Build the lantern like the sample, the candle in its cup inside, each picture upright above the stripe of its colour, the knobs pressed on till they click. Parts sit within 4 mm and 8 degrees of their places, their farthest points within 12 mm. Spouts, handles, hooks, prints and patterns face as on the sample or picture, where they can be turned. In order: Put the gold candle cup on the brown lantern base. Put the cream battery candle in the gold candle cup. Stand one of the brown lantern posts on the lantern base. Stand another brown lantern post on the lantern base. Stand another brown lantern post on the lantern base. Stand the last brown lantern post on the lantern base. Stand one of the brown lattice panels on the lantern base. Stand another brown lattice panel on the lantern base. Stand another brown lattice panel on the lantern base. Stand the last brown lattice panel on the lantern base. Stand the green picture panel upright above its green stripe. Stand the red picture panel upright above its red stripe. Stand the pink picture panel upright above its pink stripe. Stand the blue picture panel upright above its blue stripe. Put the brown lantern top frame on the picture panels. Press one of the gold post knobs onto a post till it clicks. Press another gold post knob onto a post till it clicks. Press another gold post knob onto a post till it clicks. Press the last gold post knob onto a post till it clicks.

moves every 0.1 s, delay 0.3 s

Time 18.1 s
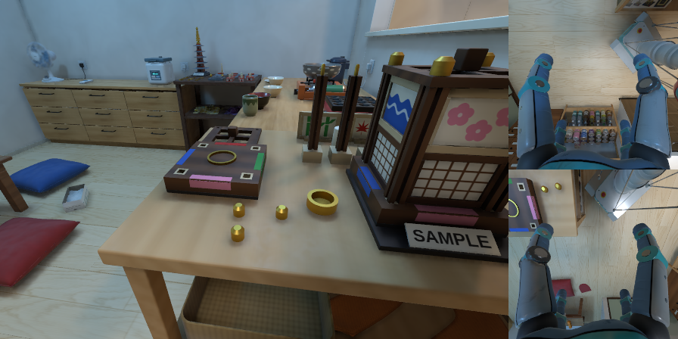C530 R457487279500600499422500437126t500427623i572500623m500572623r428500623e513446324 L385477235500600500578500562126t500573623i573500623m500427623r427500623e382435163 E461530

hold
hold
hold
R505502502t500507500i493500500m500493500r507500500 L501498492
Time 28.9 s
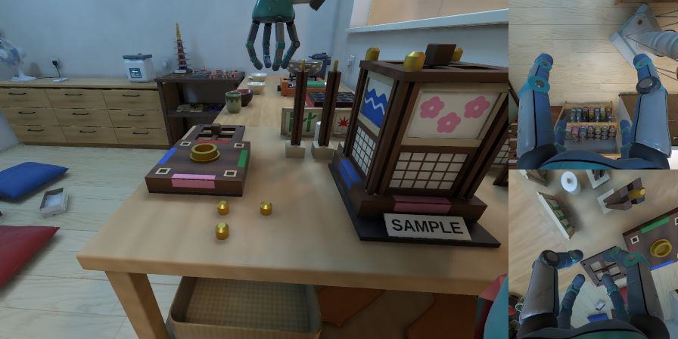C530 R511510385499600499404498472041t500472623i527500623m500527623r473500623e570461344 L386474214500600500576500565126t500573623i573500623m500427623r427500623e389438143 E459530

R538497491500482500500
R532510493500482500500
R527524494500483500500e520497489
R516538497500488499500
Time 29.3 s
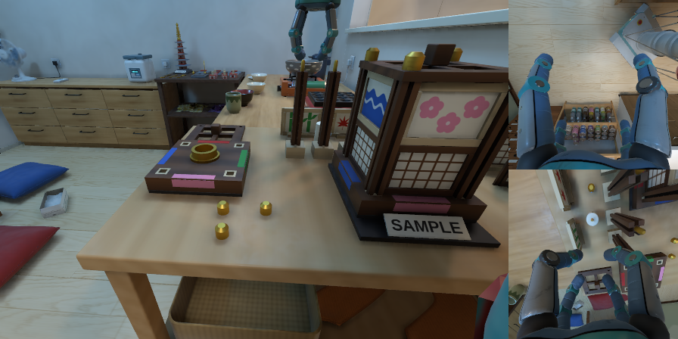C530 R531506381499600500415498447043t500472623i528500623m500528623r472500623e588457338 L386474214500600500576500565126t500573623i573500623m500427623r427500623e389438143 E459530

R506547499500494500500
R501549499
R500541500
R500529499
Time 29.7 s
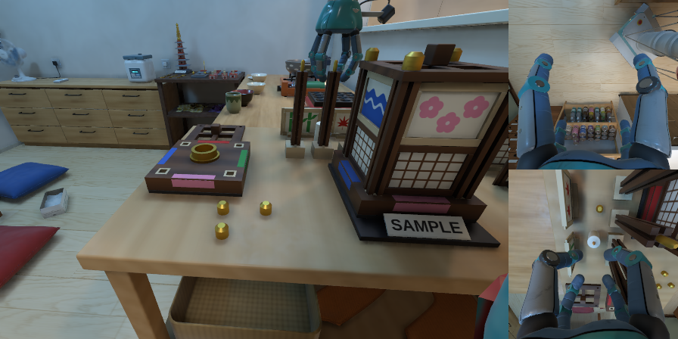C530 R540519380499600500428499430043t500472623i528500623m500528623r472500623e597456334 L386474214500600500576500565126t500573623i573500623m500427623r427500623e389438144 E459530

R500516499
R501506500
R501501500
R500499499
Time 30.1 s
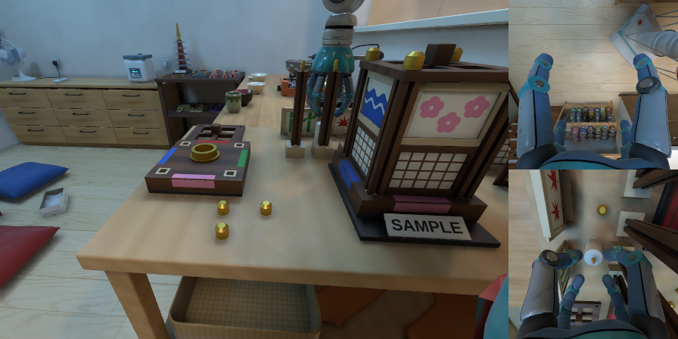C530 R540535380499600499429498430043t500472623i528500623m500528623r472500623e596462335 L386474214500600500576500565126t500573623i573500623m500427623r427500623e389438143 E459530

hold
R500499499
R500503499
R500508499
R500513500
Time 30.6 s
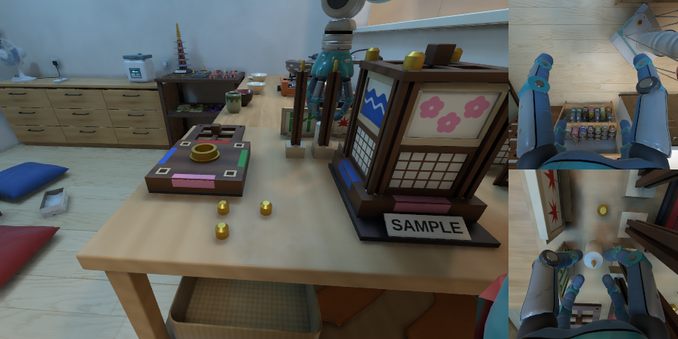C530 R540536380498600499429499430043t500472623i528500623m500528623r472500623e596463336 L386474214500600500576500565126t500573623i573500623m500427623r427500623e389438143 E459530

R500516500t500504500i496500500m500495500r504500500
R500513499i495500500r505500500
R501508499t500505500m500494500
Rt500505500i495500500m500494500r505500500
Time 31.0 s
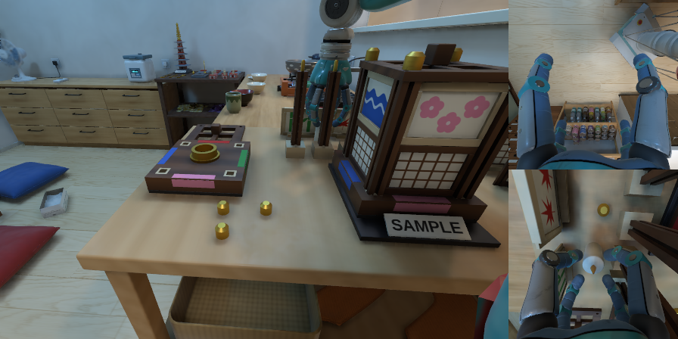C530 R540541380498600499429498430043t500472623i528500623m500528623r472500623e595465336 L386474214500600500576500565126t500573623i573500623m500427623r427500623e389438143 E459530

Rt500504500i495500500m500494500r505500500
R500499500t500505500i495500500m500494500r505500500
Rt500499500i495500500m500499499r501500500
Rt500504498i494500497m500492496r507500497
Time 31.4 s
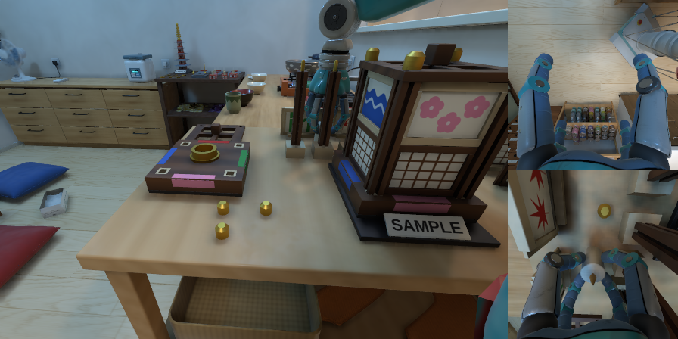C530 R540544379498600499429498430031t500478623i523500623m500522624r477500623e595467336 L386474214500600500576500565126t500573623i573500623m500427623r427500623e389438143 E459530

Rt500511494i485500492m500483491r516500492
R500498500t500516492i479500488m500477488r522500488
R500492500t500512495i484500492m500482492r518500492
R500485499r517500492
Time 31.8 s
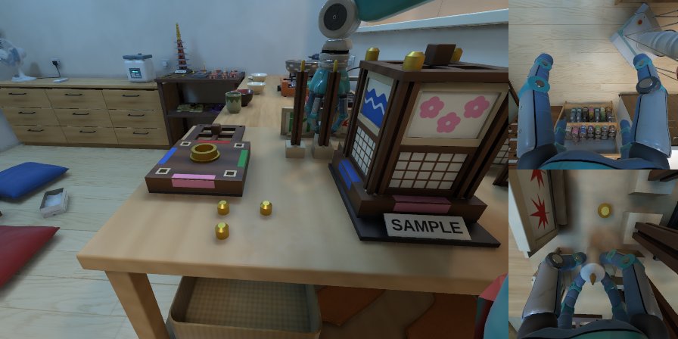C530 R540544380498600499429499430029t500479623i521500623m500521623r479500623e594467336 L386474214500600500576500565126t500573623i573500623m500427623r427500623e389438143 E459530

R500473499
R500462500
R500452500
R498449500e502482496
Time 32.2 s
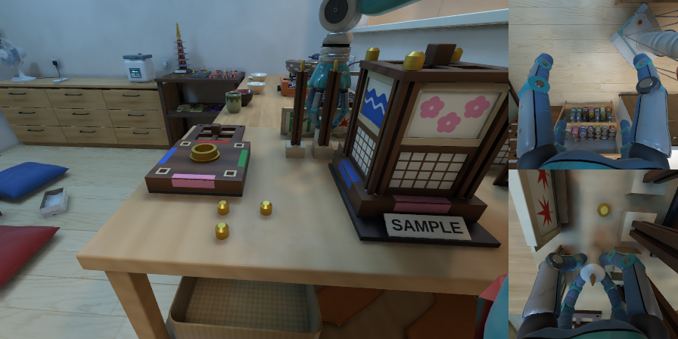C530 R540540379498600499429499430027t500480623i520500622m500520623r480500623e595466336 L386474214500600500576500565126t500573623i573500623m500427623r427500623e389438143 E459530

R488452502e492486502
R475460505
R461477507t500513494i482500491m500480490r519500490
R452492509t500514493i481500490m500479489r521500489
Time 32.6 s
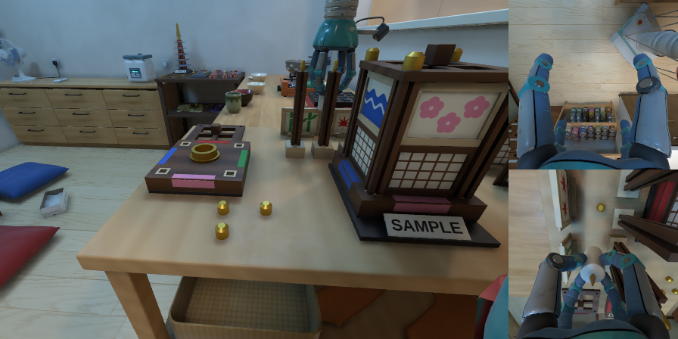C530 R539520380498600500429499430027t500480623i520500622m500520623r480500623e596459334 L386474214500600500576500565126t500573623i573500623m500427623r427500623e389438143 E459530

R449503509
R449508507r520500490
R449511500
R450511492e459507506
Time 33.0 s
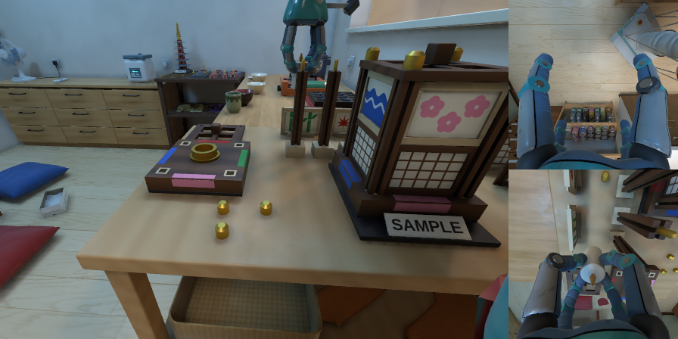C530 R521512383499600499429498430026t500480622i520500622m500520623r480500623e584459340 L386474214500600500576500565126t500573623i573500623m500427623r427500623e389438143 E459530

R454511482
R459511472
R466511462
R472510457
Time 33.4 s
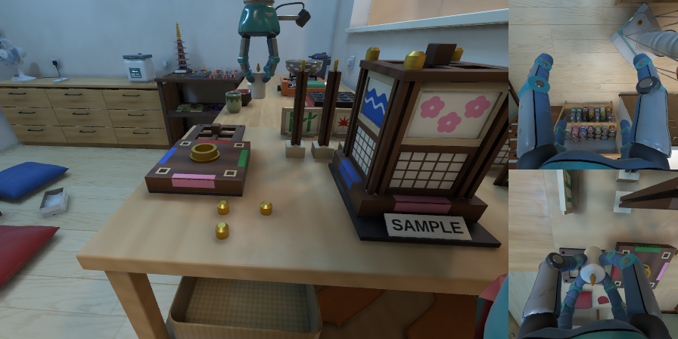C530 R499517382499600499429499430026t500480622i520500622m500520623r480500623e564464345 L386474214500600500576500565126t500573623i573500623m500427623r427500623e389438143 E459530

R476510453
R479510453e488504500
R482510457e489501499
R485510463e489503499
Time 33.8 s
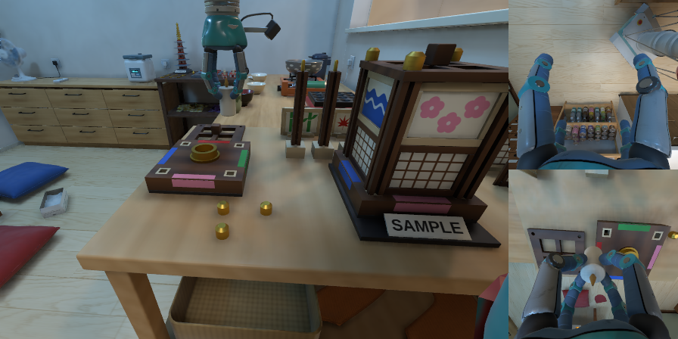C530 R484523365499600499429499430026t500480622i520500622m500520623r480500623e556467345 L386474214500600500576500565126t500573623i573500623m500427623r427500623e389438143 E459530

R491510476e491506499
R496509488 Le500503501
R498503497
hold
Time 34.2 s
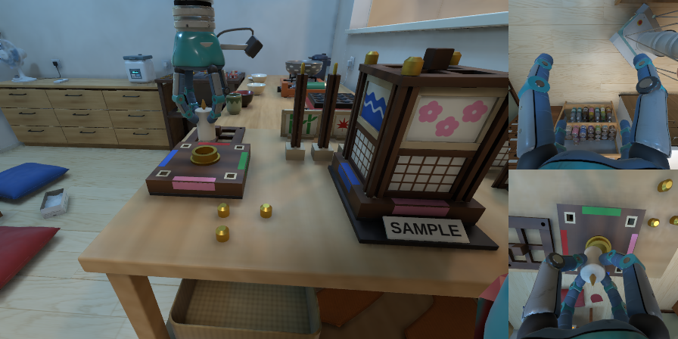C530 R477529347499600499429499430026t500480622i520500622m500520623r480500623e551469345 L386475214500600500576500565126t500573623i573500623m500427623r427500623e389438143 E459530

hold
R501498499
R501500499
R500504500
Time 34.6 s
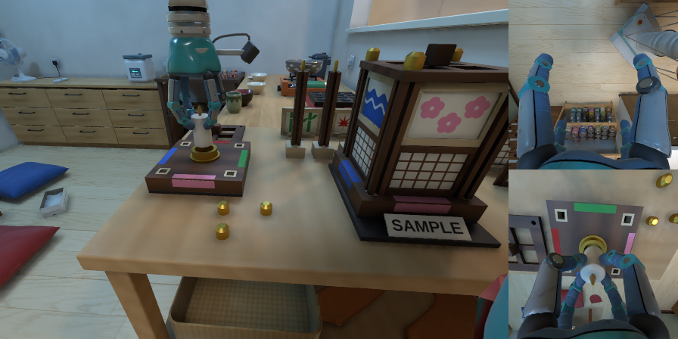C530 R476530346499600499429499430026t500480622i520500622m500520623r480500623e550471345 L386474214500600500576500565126t500573623i573500623m500427623r427500623e389438143 E459530

R500509500
R500511500
R501509500t500510496i485500494m499484493r516500493
R501505500501500501500t500504499i495500498m500494498r506500498
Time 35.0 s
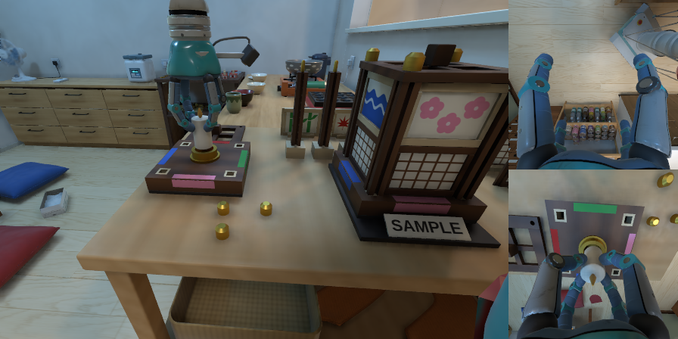C530 R476531346499600499429499430026t500480622i520500622m500520623r480500623e550471345 L386474214500600500576500565126t500573623i573500623m500427623r427500623e389438143 E459530

Rt500499500i501500500m500501500r499500500
Rt500498500i502500500m500502500r498500500
Rt500497500i503500500m500503500r497500500
Rt500497500i503500500m500503500r497500500
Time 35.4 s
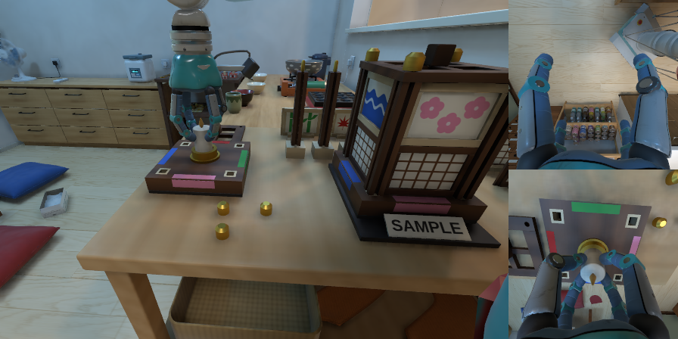C530 R476535346498600500429499430028t500479623i520500623m500520623r479500623e550474345 L386474214500600500576500565126t500573623i573500623m500427623r427500623e389438143 E459530

hold
Rt500498500i503500500m500503500r497500500
R500498499m500503500
R500493499t500499500
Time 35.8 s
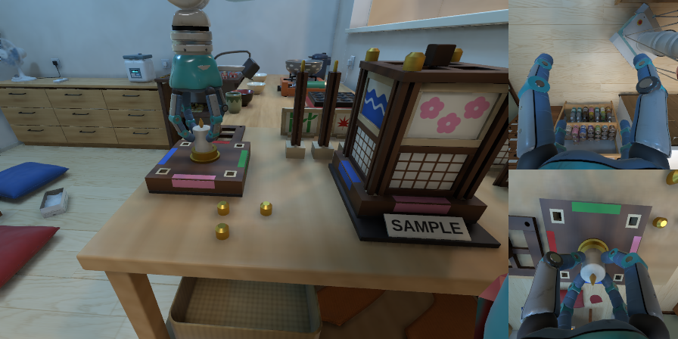C530 R476535346498600500429499430034t500476623i524500623m500523623r476500623e550474345 L386474214500600500576500565126t500573623i573500623m500427623r427500623e389438143 E459530

R501486499t500499500
R504475501500496500500i501500500e503486501
R508466503500492499500e508480500
R518462507500489499500 Le500498500
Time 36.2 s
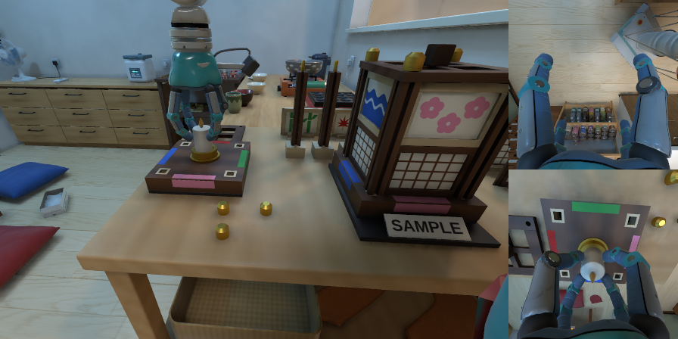C530 R476534346498600500429499430039t500474623i526500623m500526623r474500623e550473345 L386474214500600500576500565126t500573623i573500623m500427623r427500623e389438143 E459530

R527461510500487500500t500504500i496500500m500496500r504500500
R535466512499486500500t500504499i494500498m500493498r506500498
R537465515500485500500t500503500i497500500m500496500r503500500e536479496
R540470516500485499500t500504499i493500498m500492498r507500498
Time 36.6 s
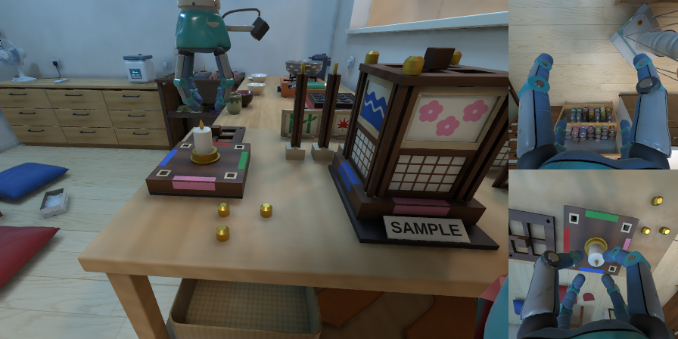C530 R482520348499600500438499421039t500474623i526500623m500527623r474500623e554466345 L386475214500600500576500565126t500573623i573500623m500427623r427500623e389438143 E459530

R541472516500486499500t500510496i486500495m500486494r514500494
R542474517500487500500t500502499i498500499m500497499r503500499
R543475517500486500500t500497502i504500502m500505502r495500502
R541481516500484500500t500494503r491500504
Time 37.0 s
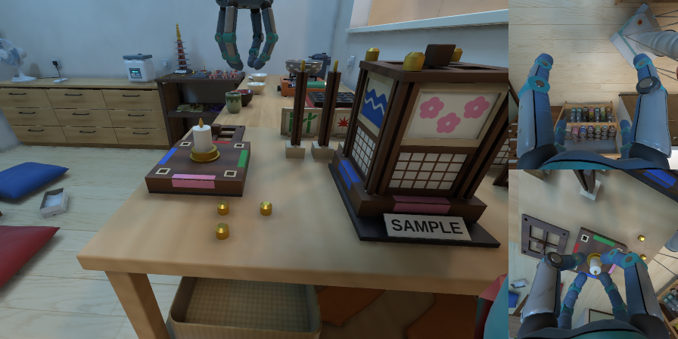C530 R498506355499600500457499410028t500479622i521500622m500520622r480500622e569458344 L386474214500600500576500565126t500573623i573500623m500427623r427500623e389438143 E459530

R537491515500483499500
R527508511500485499500
R518521507500488499500
R509522503500493500500i501500500
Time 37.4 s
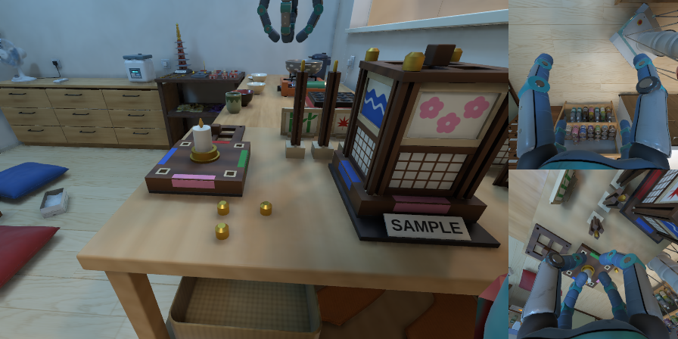C530 R516497363498600500479499402029t500478623i521500623m500521623r479500623e583454339 L386474214500600500576500565126t500573623i573500623m500427623r427500623e389438143 E459530

R503514500
R500506499
R500501499
hold
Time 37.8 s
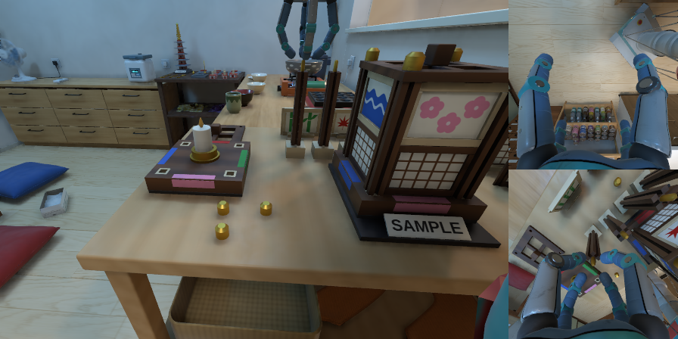C530 R522505366499600499493499400031t500478623i522500623m500522623r477500623e590455337 L386474214500600500576500565126t500573623i573500623m500427623r427500623e389438143 E459530

hold
R500503500
R499508500
R500512499
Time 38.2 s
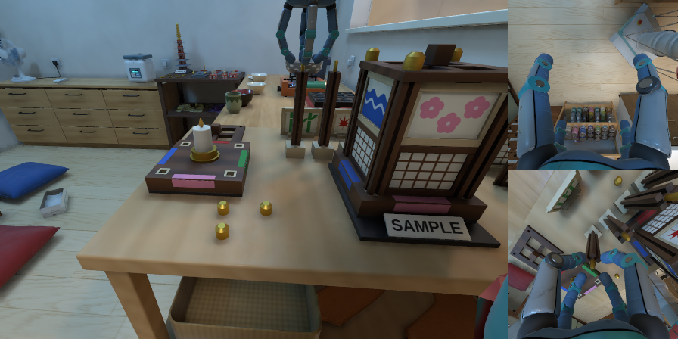C530 R522506366499600500493500400031t500478623i523500623m500522623r477500623e590456337 L386474214500600500576500565126t500573623i573500623m500427623r427500623e389438143 E459530

R500514499t500505500i496500500m500495500r504500500
R500512500i495500500r505500500
R500507500t500505500m500494500r505500500
R501502500t500506500i495500500m500494500r505500500
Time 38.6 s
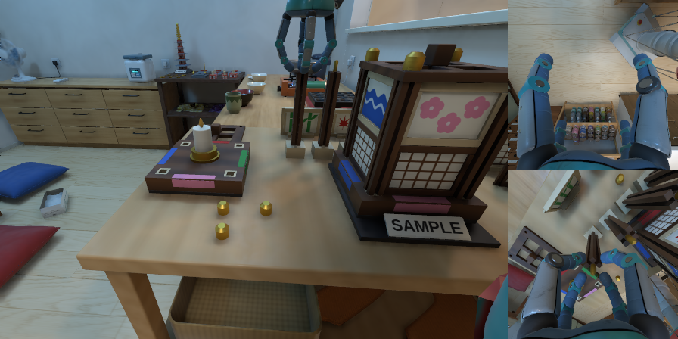C530 R522510365499600499493499400031t500478623i523500623m500522623r477500623e590457337 L386474214500600500576500565126t500573623i573500623m500427623r427500623e389438143 E459530

R501500499t500505500i495500500m500494500r505500500
Rt500505500i495500500m500494500r505500500
Rt500500499i495500500m500499499r505500500
Rt500503499i498500499m500496498r502500499
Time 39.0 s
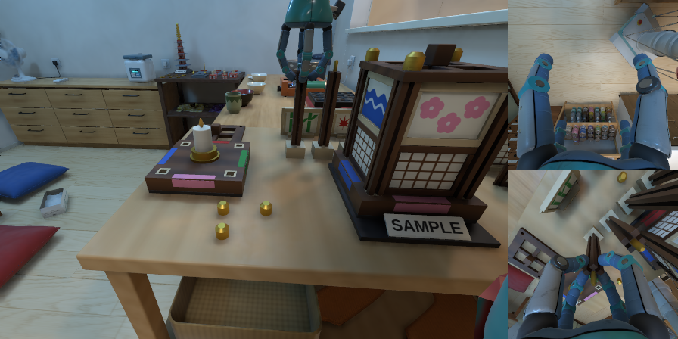C530 R522514366499600500493499400018t500484623i517500623m500516624r483500623e590458338 L386474214500600500576500565126t500573623i573500623m500427623r427500623e389438143 E459530

Rt500517490i478500486m500476484r522500486
R500498500t500530479i463500468m500460466r537500467
R500493500t500536468i457500452m500455449r543500451
R500486499i458500454m500456451r542500453
R501480499t500534469m500457452r542500454e498490499
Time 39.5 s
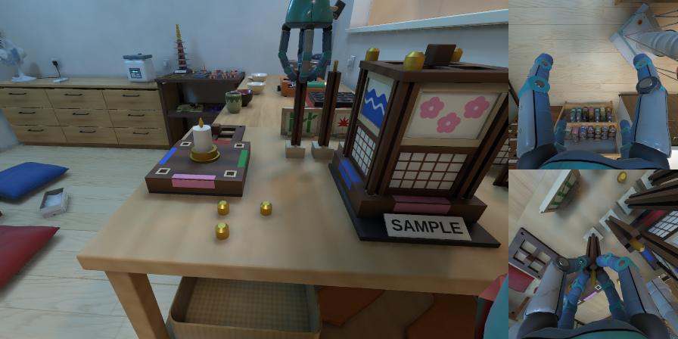C530 R522514366499600500493499400015t500486623i514500623m500514623r486500623e590458338 L386474214500600500576500565126t500573623i573500623m500427623r427500623e389438143 E459530

R499475498i459500455r541500455
R494471491t500533470
R487471481
R478479469
